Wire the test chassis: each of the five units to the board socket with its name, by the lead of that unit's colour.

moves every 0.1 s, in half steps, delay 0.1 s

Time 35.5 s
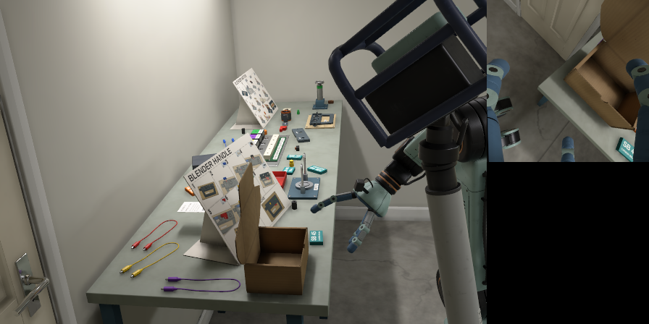C520 R547650518427567486485504599142t500418647i571541647m429541647e594568450

hold
R500496500
R500486500e502486499
R500474500e504472500
R500462500e505462502
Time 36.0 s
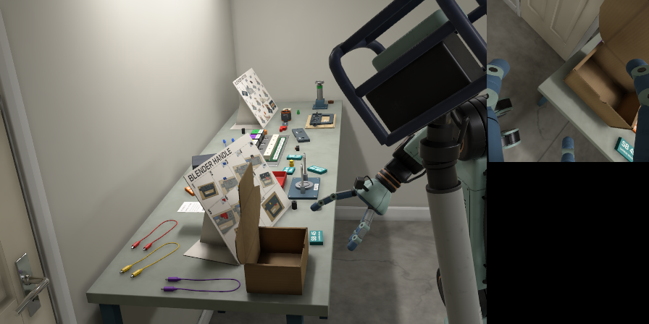C520 R547648518427567486485504599142t500418647i571541647m429541647e594567450

R500454500e505460498
R500448500e504460494
R500452500e503460497
R498458501e503460501
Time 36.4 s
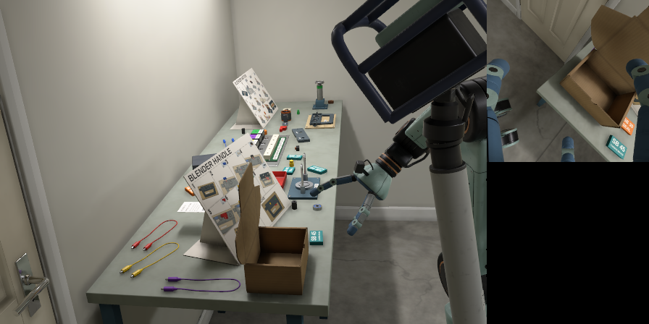C520 R547638518427567486485504599142t500418647i571541647m429541647e595559449

R498460501e503460501
R498458501e502460499
R500458500e502460499
R500458500e500458500
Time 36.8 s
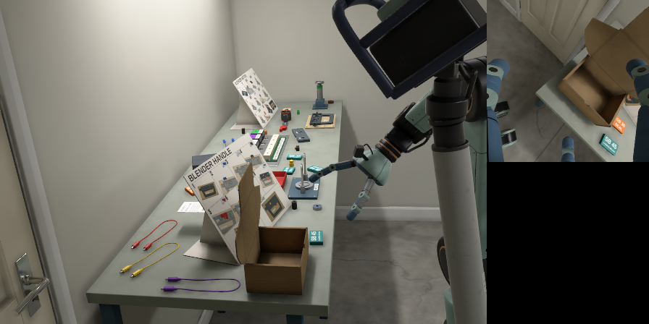C520 R547627518427567486485504599142t500418647i571541647m429541647e596548448

R498460501e501458502
R498458501e501458502
R500462500501500502500e501456502
R500460500e501454502
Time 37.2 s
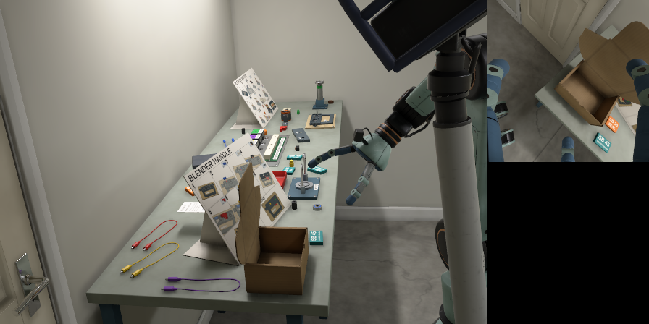C520 R547618518427567486485504599142t500418647i571541647m429541647e596539449

R501458502e502452504
R501466502499500498500e503452507
R500480500e502458510
R502492499e501476506
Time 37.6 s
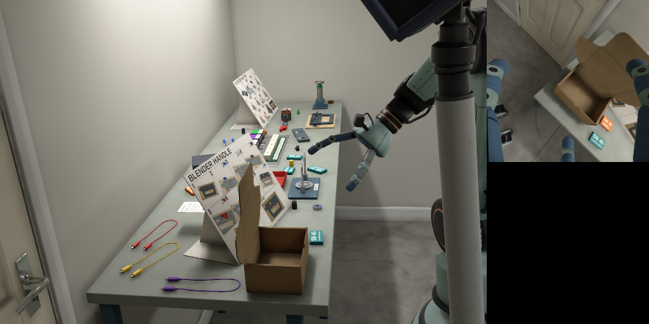C520 R547611519427567487485503599142t500418647i571541647m429541647e596531449

R503500497
hold
hold
hold
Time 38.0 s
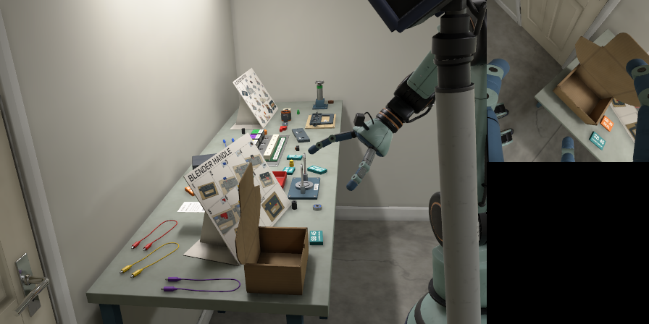C520 R547611518427567486485504599142t500418647i571541647m429541647e596528450

hold
hold
hold
hold
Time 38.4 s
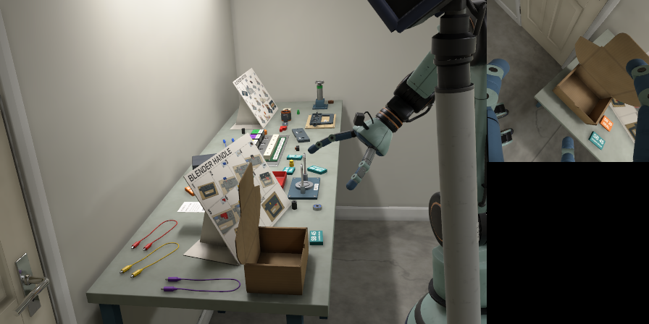C520 R547611518427567486485504599142t500418647i571541647m429541647e596528450

hold
hold
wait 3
R504502509505498496500t500503500i497498500m503498500
R513506518509498491500t500512500i490494500m510494500
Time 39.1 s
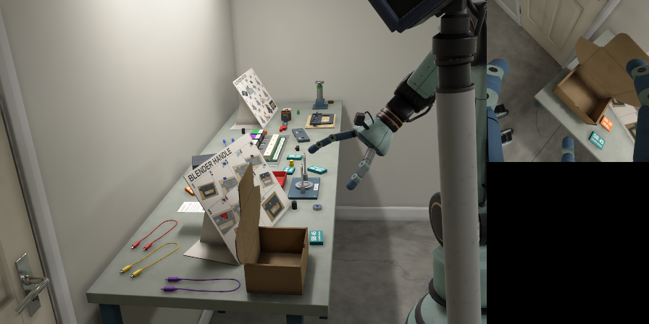C520 R547611519428568487484503599142t500419647i570540647m430540647e596528450

R524510529518496485500i490494500m510494500
R534514535522494481500t500510500i491495500m509495500
R541516545528492479500t500507499i491495499m509495499
R547518549527490477500t500506500i491495500m509495500
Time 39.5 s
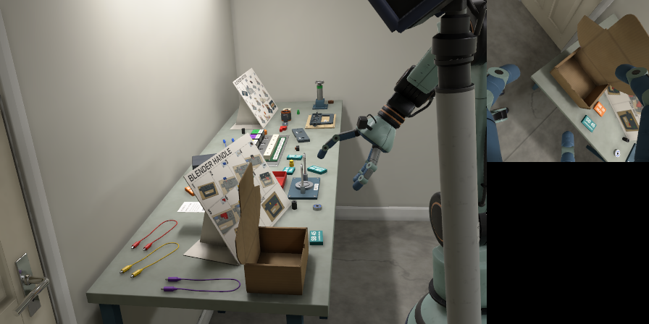C520 R555615527438578495480490597119t500432647i558533647m442533647e596528451

R549520550526490475500t500505500i490495500m509495500
R552522551526488475500t500506500i490494500m510494500
R554524555526486475500t500507500i490494500m510494500
R558528559526486475500t500508500i490494500m510494500
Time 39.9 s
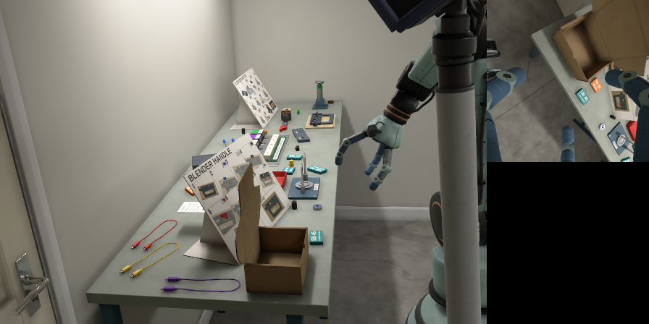C520 R566620538453588506467476591096t500440647i546527647m453527647e594527456

R563532561522484477500t500508500i490494497m510494497
R568536566518482476500t500508500i490494494m510494494
R568538566515480480500t500508500i490494490m510494490
R563536561510482484500t500508500i489494488m511494488
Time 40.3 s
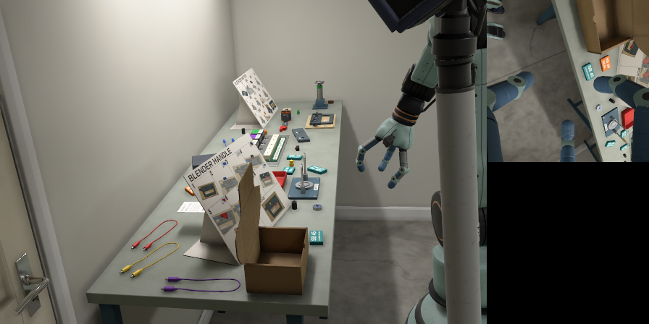C520 R579626550465593512453471583073t500448647i535520643m465520643e594526465

R550528547506486489500t500512494i490494491m510494491
R531520530503490492500t500512491i491495495m510495495
R516512515t500512489i493496499m507496499
Rt500512491
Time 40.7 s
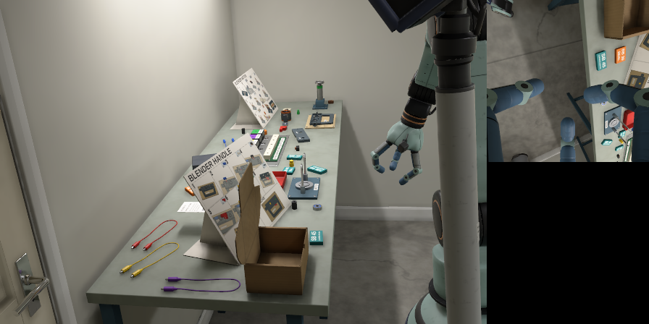C520 R589632559470595512443472577045t500462640i524514633m476514633e594527478

Rt500510494
R500498500t500507497
Rt500505499
R500500500t500497502i499499499m501499499
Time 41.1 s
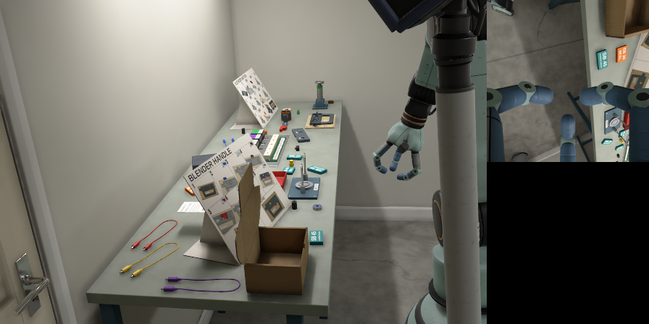C520 R589632559470595512443472577033t500474633i520512633m480512633e594527479

Rt500501499i491495495m509495495
Rt500503500i500500499m501500500
Ri501501501m499501501 B502503502
Rt500503500 B504507505
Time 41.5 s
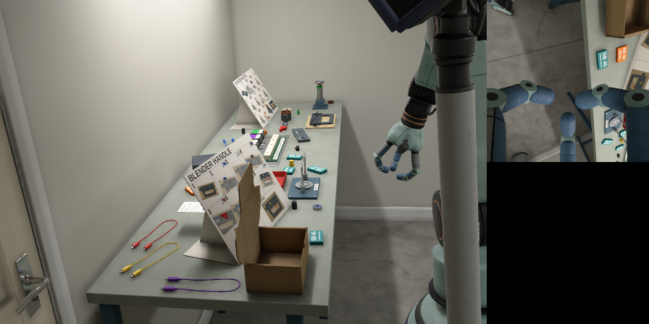C520 R589632559470595512443472577026t500475633i516509631m484510631e594527479

B505511508
B507514510
B509517512
B510520514
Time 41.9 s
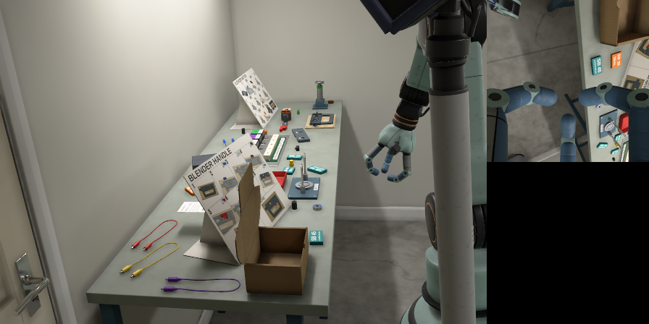C520 R582632556470595512441472576029t500477633i519511633m481511633e590527477

B512523517
B513526519
B515529520
B516532522
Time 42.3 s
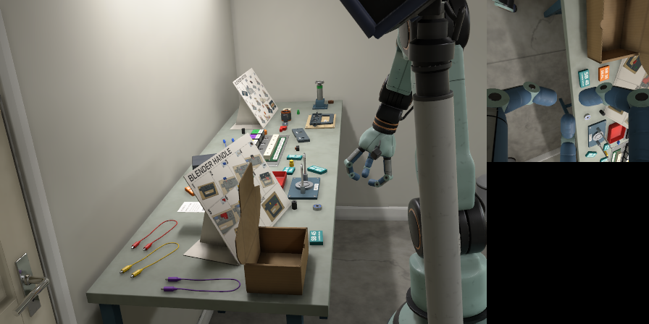C520 R567632551469595510437472572029t500477633i519511633m480511633e580527472

B517534524
B517535525
B518537526
B519538527
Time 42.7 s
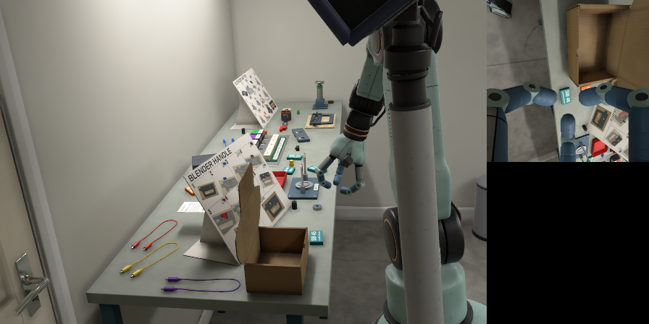C520 R543632540469595507431472567029t500477633i519511633m480511633e561527461

B519538527
B520540528
B520540528
B520540529
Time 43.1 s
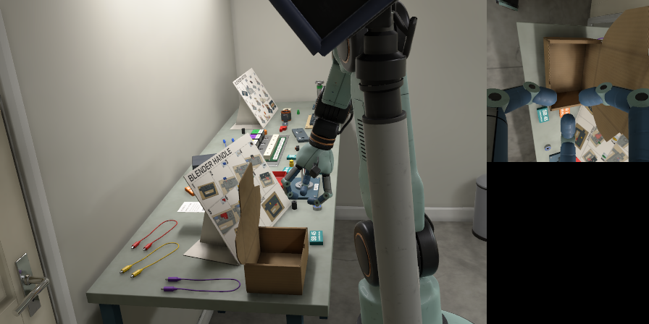C520 R523632529468595505427472562029t500477633i519511633m480511633e549527453

B519539528
B519538527
B519538527
B518537526
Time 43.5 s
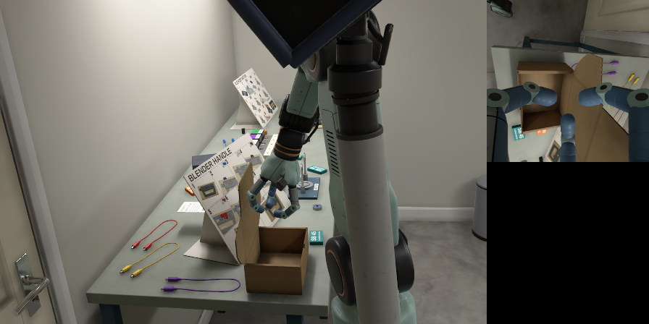C520 R502632514468595502422472555029t500477633i519511633m480511633e534527441

B517534524
B517533523
B516530522
B514527520
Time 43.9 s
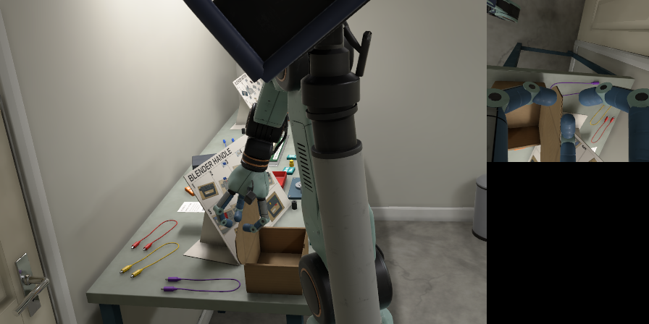C520 R483632500468595500418472550029t500477633i519511633m480511633e520527429

B512525518
B511523516
B510519513
B508515511
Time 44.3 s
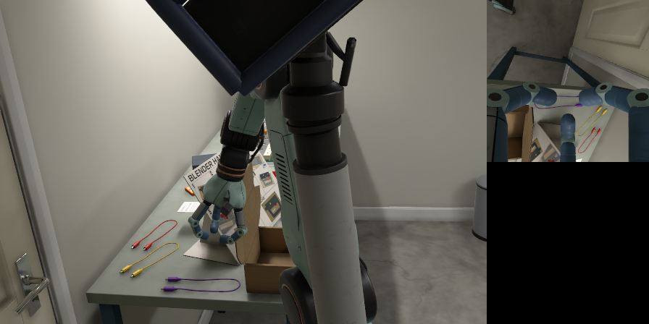C520 R471632489468595498415472545029t500477633i519511633m480511633e512527420

B506512509
B505509507
B503506504
B502502501
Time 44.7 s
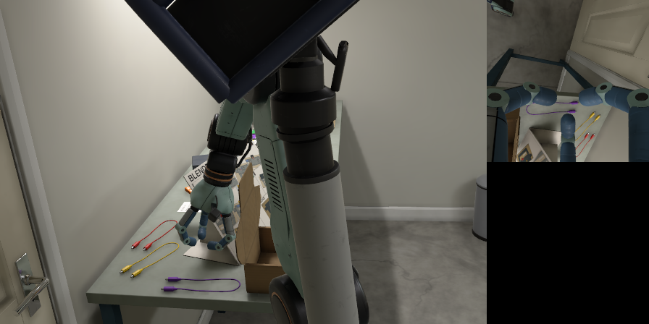C520 R466632484468595498414472543029t500477633i519511633m480511633e507527415

B505497500
B514492500
B524488500
B534484500
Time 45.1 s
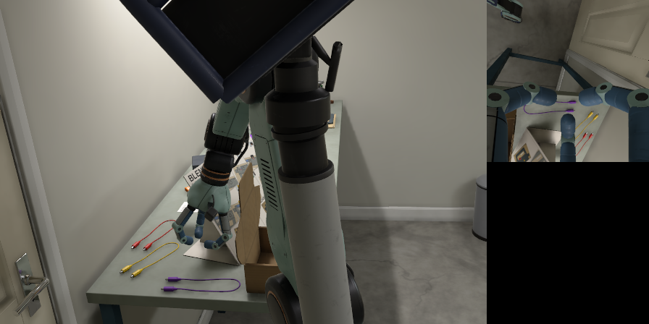C520 R462632487467595498414472543029t500477633i519511633m480511633e502527418

B542480500
B548477500
B554474500
B557472500
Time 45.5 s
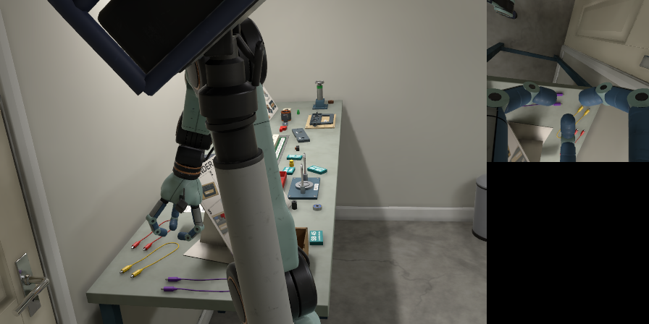C520 R444632501468595498414472543029t500477633i519511633m480511633e485527432

B559470501
B560470501
B560471500
B556473500
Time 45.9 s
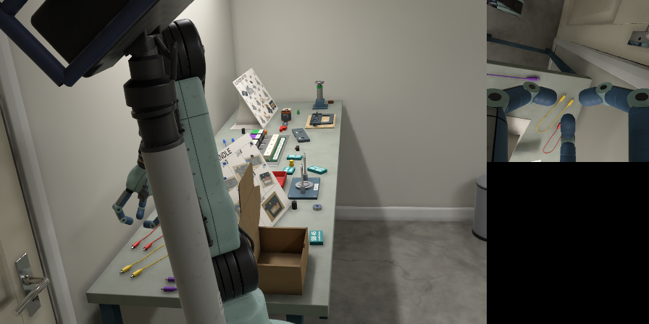C520 R421632520468595497414472543029t500477633i519511633m480511633e462527450

B552474500
B547477500
B541480500
B533484500
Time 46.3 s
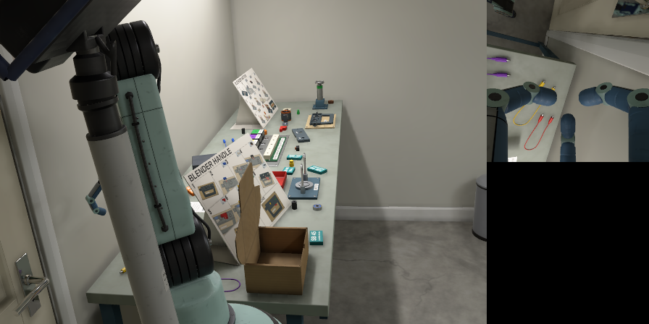C520 R404632533468595497414472543029t500477633i519511633m480511633e447527462

B524488500
B514493500
hold
hold
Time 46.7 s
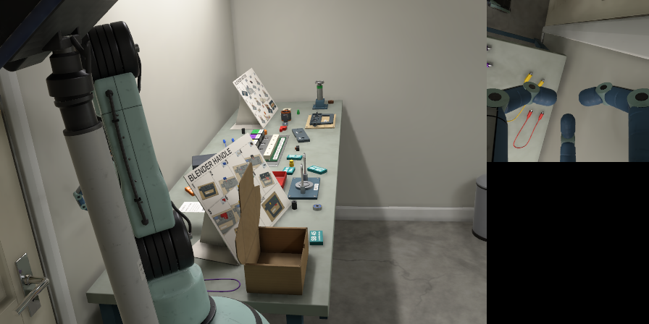C520 R396632539468595497414472543029t500477633i519511633m480511633e437527470

hold
hold
hold
hold
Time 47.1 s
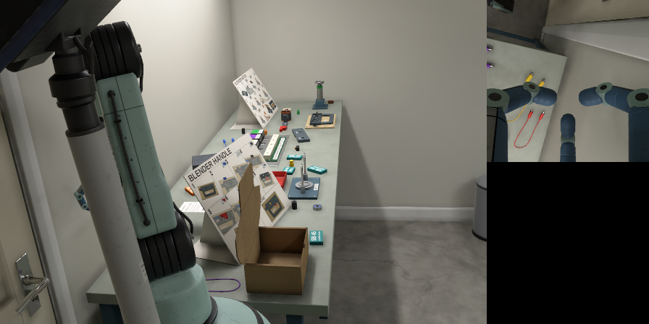C520 R396632539468595498414472543029t500477633i519511633m480511633e438527469

hold
R501500502
R505508515500496500500
R510516531501492497500
